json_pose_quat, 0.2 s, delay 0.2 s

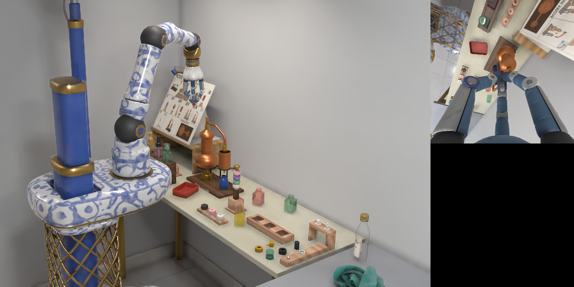R 481 221 384, 5 1 -100, 100 0 5, 1, tips 0 -9 146, 7 3 146, -8 4 146. Base. Camera -832 -1779 996, 55 77 -32, 82 -58 1
{"arm": {"position": [0.481, 0.221, 0.384], "rotation": [0.015, 0.706, 0.707, 0.020], "gripper": 0.001, "thumb": [0.000, -0.009, 0.146], "index": [0.007, 0.003, 0.146], "middle": [-0.008, 0.004, 0.146]}, "base": [0.000, 0.000, 0.000]}

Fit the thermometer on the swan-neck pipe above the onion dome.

{"arm": {"position": [0.530, 0.194, 0.363], "rotation": [0.020, 0.706, 0.708, 0.021], "gripper": 0.000, "thumb": [0.000, 0.001, 0.140], "index": [-0.007, -0.005, 0.137], "middle": [0.006, -0.004, 0.137]}}
